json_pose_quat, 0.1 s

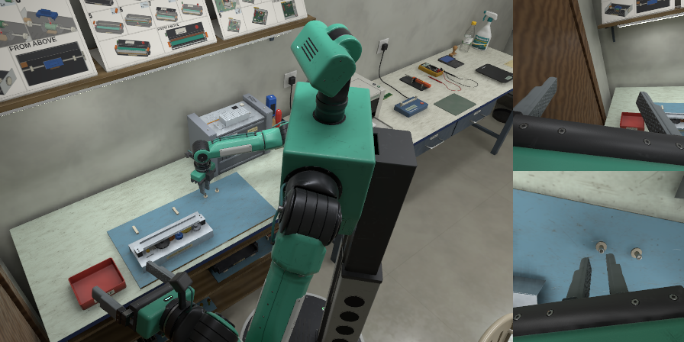R 505 -353 64, -1 0 -100, -39 -92 0, 21. L 398 465 623, 89 -45 -7, -44 -82 -38, 110. Base. Camera 101 849 1278, 11 -74 -66, -99 -17 2
{"right": {"position": [0.505, -0.353, 0.064], "rotation": [0.001, 0.980, -0.199, -0.002], "gripper": 0.021}, "left": {"position": [0.398, 0.465, 0.623], "rotation": [0.027, 0.667, -0.302, 0.681], "gripper": 0.110}, "base": [0.000, 0.000, 0.000]}

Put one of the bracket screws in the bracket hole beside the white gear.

{"right": {"position": [0.504, -0.358, 0.054], "rotation": [0.001, 0.980, -0.200, -0.001]}, "left": {"position": [0.397, 0.465, 0.623], "rotation": [0.026, 0.666, -0.302, 0.681]}}
